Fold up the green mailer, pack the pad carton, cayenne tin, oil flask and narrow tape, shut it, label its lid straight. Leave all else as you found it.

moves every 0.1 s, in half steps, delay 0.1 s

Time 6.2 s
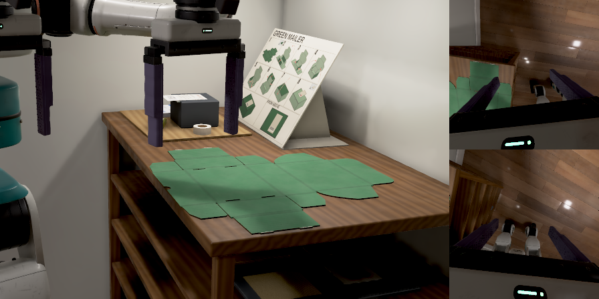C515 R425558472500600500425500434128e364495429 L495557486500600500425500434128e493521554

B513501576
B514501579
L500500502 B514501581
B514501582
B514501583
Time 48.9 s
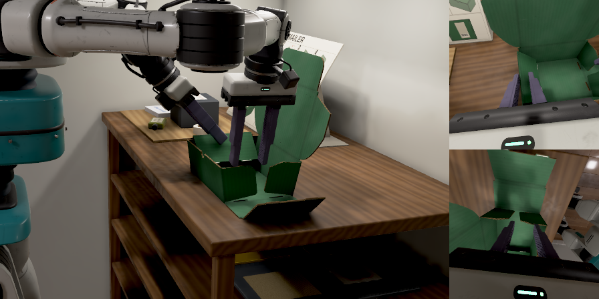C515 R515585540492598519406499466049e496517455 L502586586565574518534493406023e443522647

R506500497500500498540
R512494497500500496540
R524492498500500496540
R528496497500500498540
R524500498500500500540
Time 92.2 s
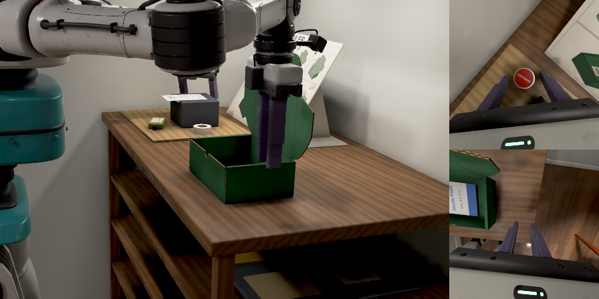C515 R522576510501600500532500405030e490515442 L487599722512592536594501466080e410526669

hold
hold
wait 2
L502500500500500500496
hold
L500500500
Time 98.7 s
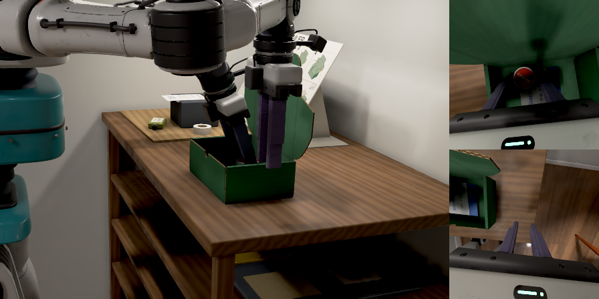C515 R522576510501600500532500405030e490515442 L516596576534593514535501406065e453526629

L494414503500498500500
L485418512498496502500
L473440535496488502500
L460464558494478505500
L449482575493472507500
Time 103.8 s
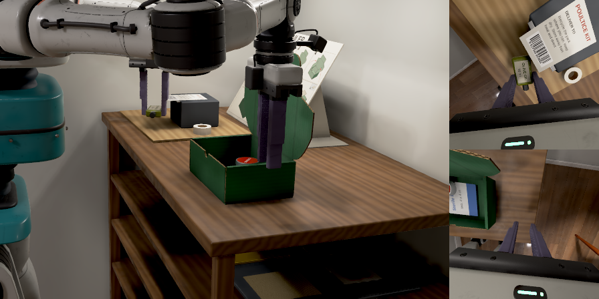C515 R522576510501600500532500405030e490515442 L456587668500600501600501493041e381520674

L508420477500508500500
L526448457500516500500
L542478436498522502500
L552496418500528502500
L557504410500530500500e579498490
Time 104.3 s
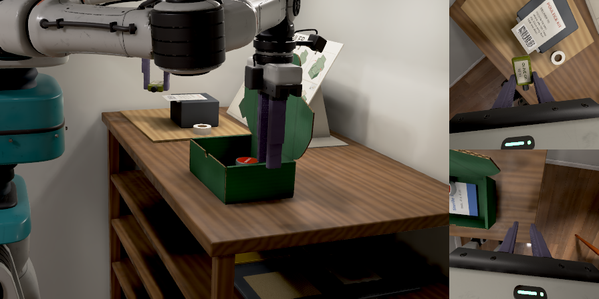C515 R522576510501600500532500405030e490515442 L462573656499600501598501480041e393518674

L557506406500532500500e585496484
L557506406498532500500e586500477
L559506406498532500500e586504471
L559508406498532498500e585502465
L557508406498532498500
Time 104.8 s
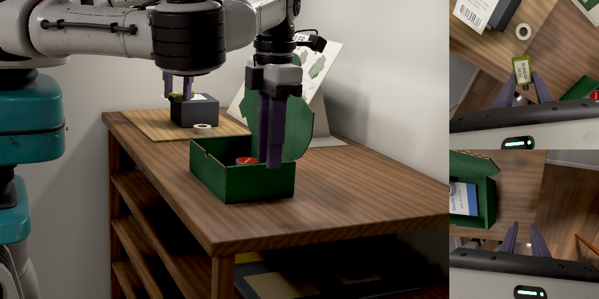C515 R522576510501600500532500405030e490515442 L477574630498600501588502452041e417518667

L555506404500532498500
L551504403500532500500
L546506401500532500500
L544506401498532498500
L544506401498532498500
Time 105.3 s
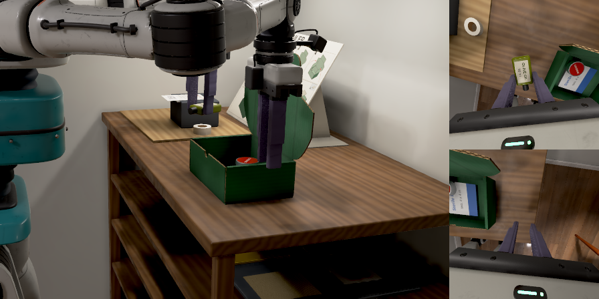C515 R522576510501600500532500405030e490515442 L491576604498600502569502427041e439519651

L544506399498532500500
L546506399500530500500
L546504399500530498500
L544504399500530498500
L547508403498524498500
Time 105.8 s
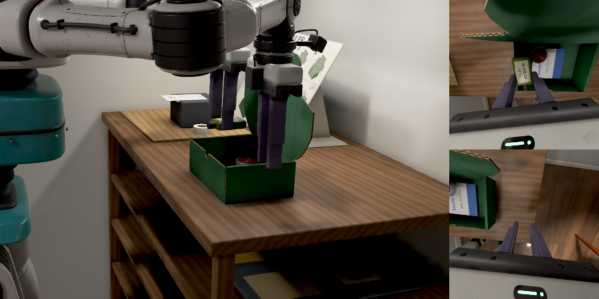C515 R522576510501600500532500405030e490515442 L504578576498600501545502410041e455518627

L549512411498516498500
L545512427500508498500
L535508448
L520504474
hold
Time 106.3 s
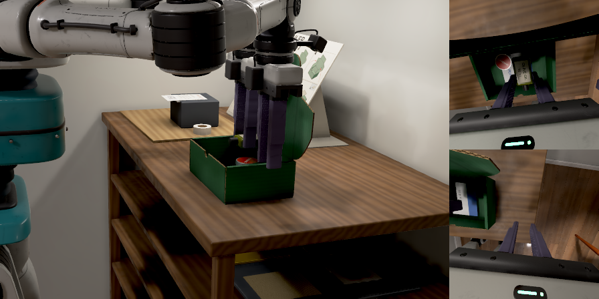C515 R522576510501600500532500405030e490515442 L514580556498600502535502406041e460518606

hold
L500500502
L502504500
L506532501
L508562503
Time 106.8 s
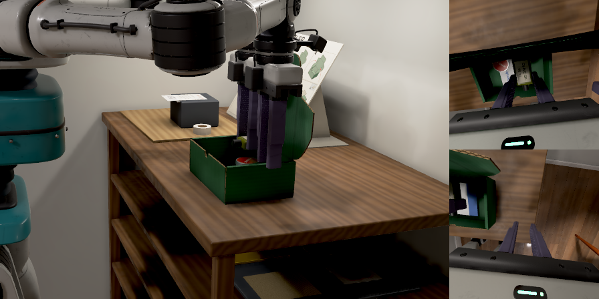C515 R522576510501600500532500405030e490515442 L515581556499600501535502406041e460519606

L506576503
L504572504
L502554502
L500534502500500498514
L500516500
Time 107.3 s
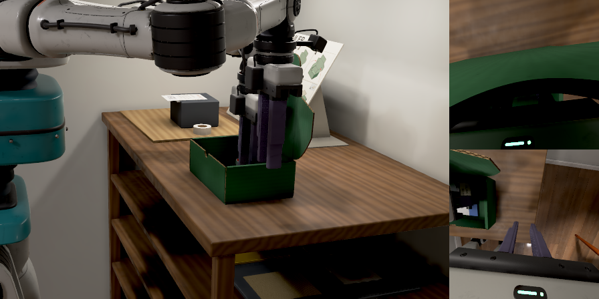C515 R522576510501600500532500405030e490515442 L516598557499600501535502406042e460527605

hold
hold
hold
hold
hold
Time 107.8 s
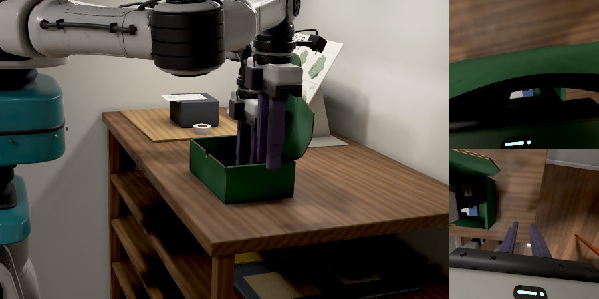C515 R522576510501600500532500405030e490515442 L516599557499600502535502406055e460527605

hold
L500470500
L498434500
L494414505
L487418513500498500500
L477440536500492502500
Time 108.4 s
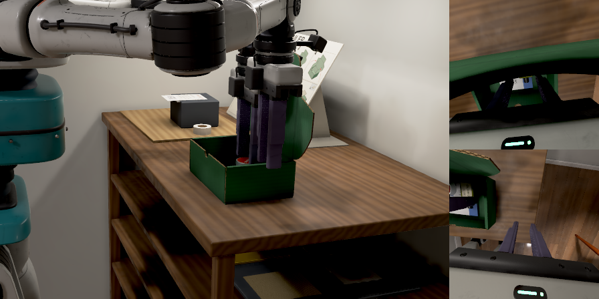C515 R522576510501600500532500405030e490515442 L515584558500600501536501407055e460519608

L468466563500486502506
L460482584498484500500
L457490595500482500500
L453494597500480502500
L453494597500480502505
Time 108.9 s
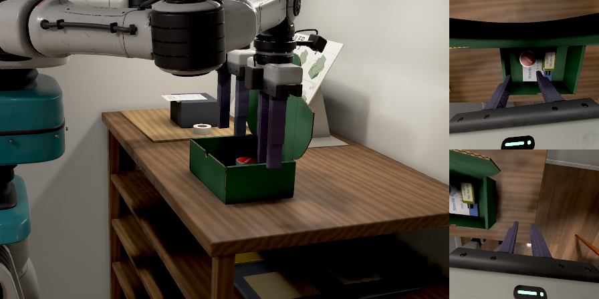C515 R522576510501600500532500405030e490515442 L504578580500600501550501413061e452518633

L453492597500480502500
L453492597500480502500
L453494597500482502500
L455494597502482502504
L462496598502480502500
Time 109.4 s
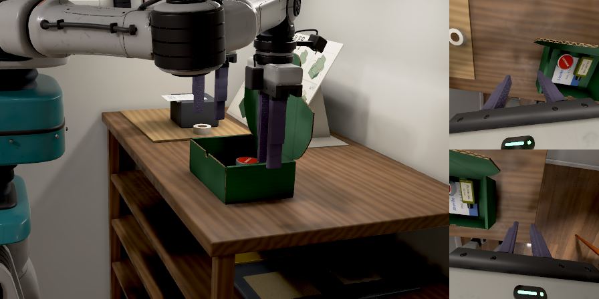C515 R522576510501600500532500405030e490515442 L492576607500600501565501424070e435518655

L470498601500480502500
L484502606500480502500
L497504607500480500506
L505506606502480500500
L509508606502480500500
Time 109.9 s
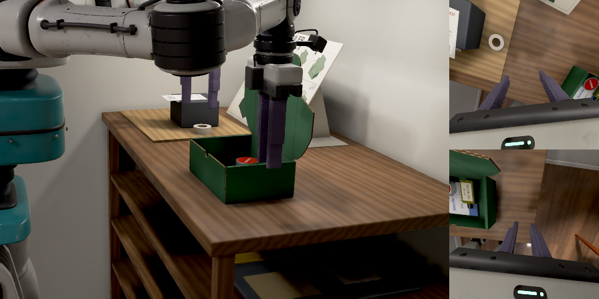C515 R522576510501600500532500405030e490515442 L488576636499600500578501437076e420519665

L510510605502482500500
L510508601502482500500
L508506584502486500500
L506504562502490500500
L503502532502494500500
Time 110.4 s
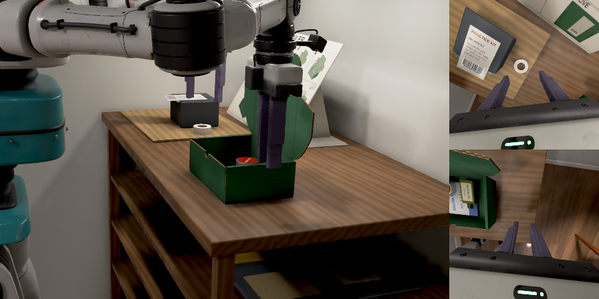C515 R522576510501600500532500405030e490515442 L490579660499600501586501449076e417519667

L501500510
hold
hold
L498526500
L496554500
L498580500
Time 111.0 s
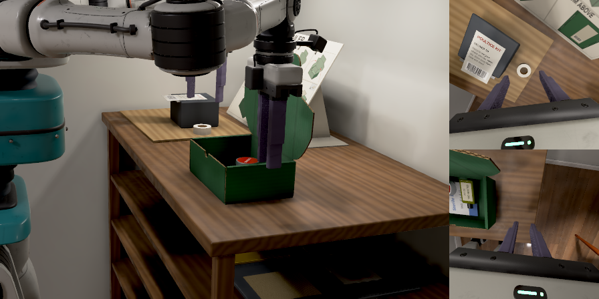C515 R522576510501600500532500405030e490515442 L490582661499600501587502450076e416521667

L500588500
L500576500
L500552502
L500526500
hold
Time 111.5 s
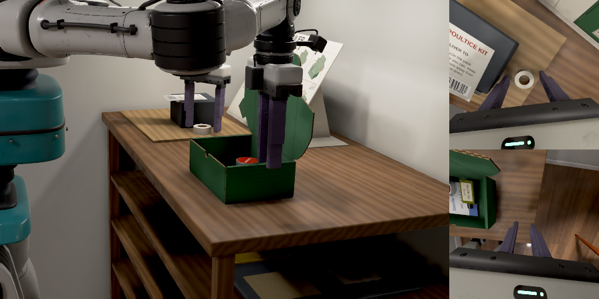C515 R522576510501600500532500405030e490515442 L490601661499600501587502450076e416528666

hold
L500498500500500500468
hold
hold
hold
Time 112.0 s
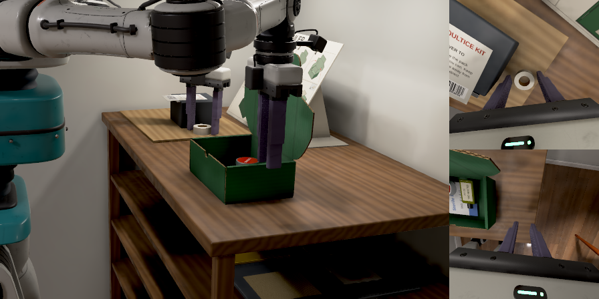C515 R522576510501600500532500405030e490515442 L490601661499600501587502450047e416528666

hold
hold
L500500500500500500496
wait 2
L500464500500500500505
L500428500
L500404500
L499400494
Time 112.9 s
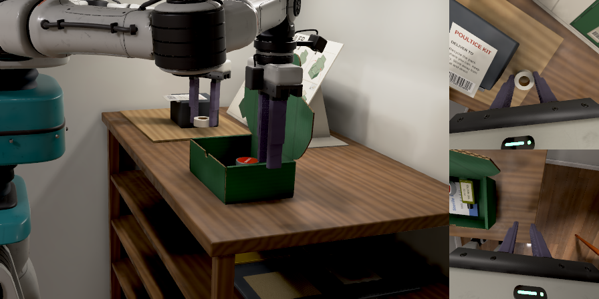C515 R522576510501600500532500405030e490515442 L490591661499600501587502450047e416523667

L500412478498504500500
L496434456498510500500
L493464430500518502500
L491490408500524502500
L490506397500526500500e517498492
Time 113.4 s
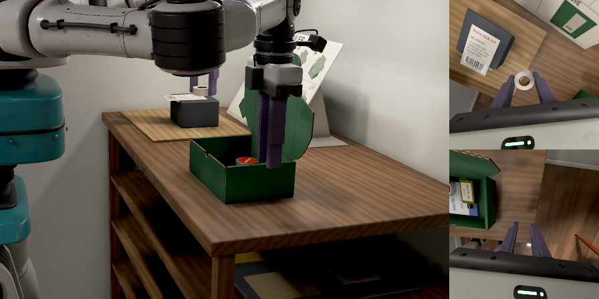C515 R522576510501600500532500405030e490515442 L489573649499600501581502442047e418518666

L487508393498526500500e521496490
L489508391498526500500
L493508392498526502500
L501508391498526502500
L511508390498528500500
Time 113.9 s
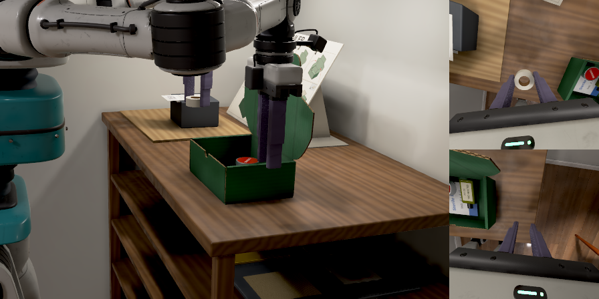C515 R522576510501600500532500405030e490515442 L487575620499600502564502424047e428518660

L519508392498528500500
L526508395498526500500
L530508395500526500500
L532508396500526500500
L538510400498520498500
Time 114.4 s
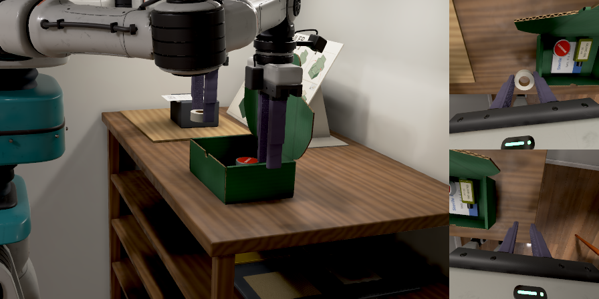C515 R522576510501600500532500405030e490515442 L493577591498600502543502410047e446519643

L543512407498514498500
L541512426
L533508446
L518504474
L505502493
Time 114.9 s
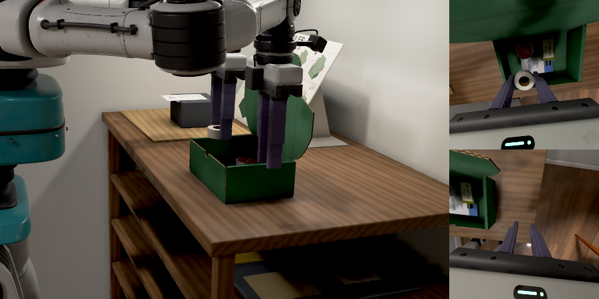C515 R522576510501600500532500405030e490515442 L502580570498600501535502406047e455519626

hold
hold
L500532500
L500564500
L500578502
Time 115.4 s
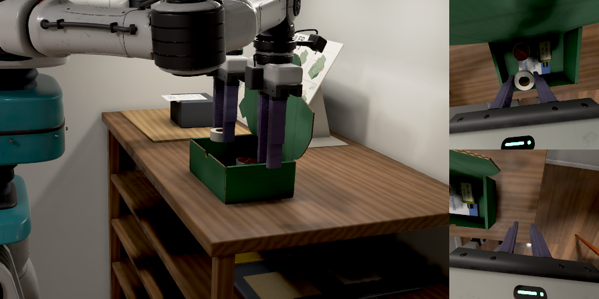C515 R522576510501600500532500405030e490515442 L502585570499600501535501406047e455523627

L500572502
L498554500
L500534500500500500514
L500516500
L500506500
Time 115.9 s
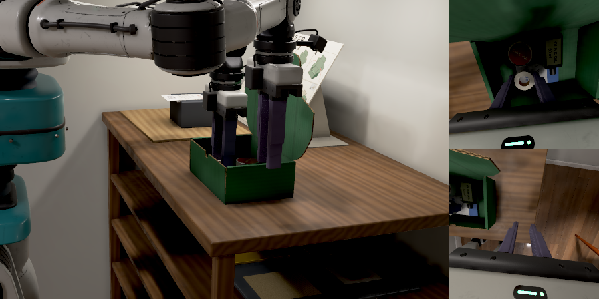C515 R522576510501600500532500405030e490515442 L502599570499600501535501406047e454529626

hold
hold
hold
L500472500
L502440500500500500495
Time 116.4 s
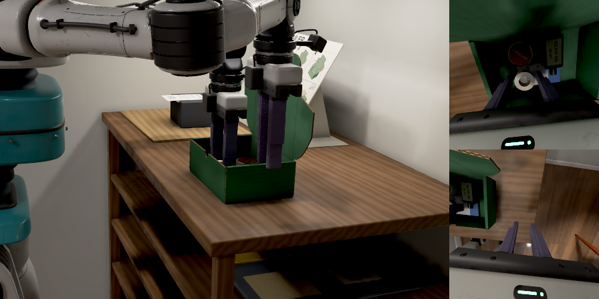C515 R522576510501600500532500405030e490515442 L502599570499600501535501406061e454528627

L506412501498500498500
L506404503496500498482
L513400507492500497500
L519402510487500495476
L521402512485500495500
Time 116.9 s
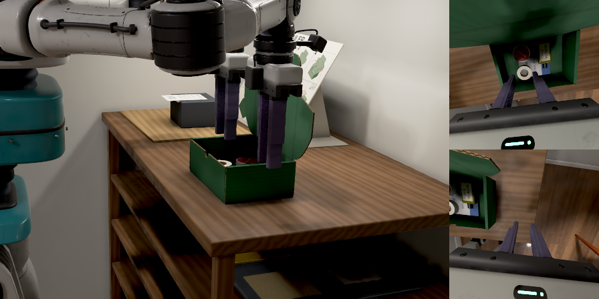C515 R522576510501600500532500405030e490515442 L505574571502600496535495406033e453516630

L519404512485500495487
L521404512485500495500
L521404512487500495484
L525404512487500495500
L529408513487500495500
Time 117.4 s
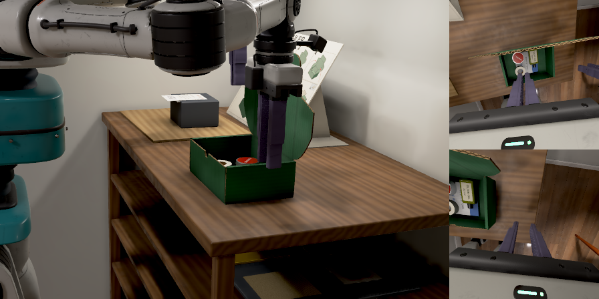C515 R522576510501600500532500405030e490515442 L511548575506598483534482408000e452505631

L546420518492500497500
L558436522496500498500
L556458521
L548478517
L529504511
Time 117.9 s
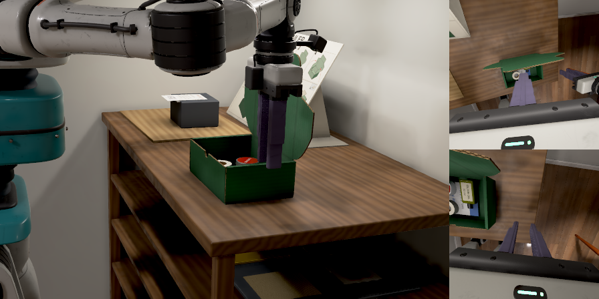C515 R522576510501600500532500405030e490515442 L523530580507597476534475409000e454495618

L515526507
L506528503
R498500504500500502492 L496518500
R491504529502500502500 L475516490
R484506560506498501480 L454520482
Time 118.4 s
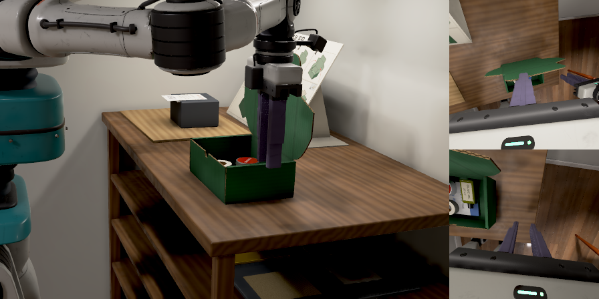C515 R521576511500600500532500405030e491516444 L525533580508597477534475409000e454497621

R478508583508496503500 L440528478
R477510591510498503485 L433540476
R478514585508498503500e523504550 L436558478
R481520570508498503500e518504538 L442576482
R490532545 L454586486
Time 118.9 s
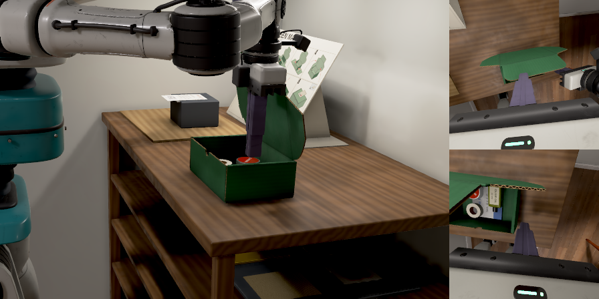C515 R515578532498600507534508406000e497517456 L508540574509597477533475409000e449506635

R496540520 L467580491
R499540508502500500500 L485564495
R498536500 L502548502
R500532498 L515542507
L521540510
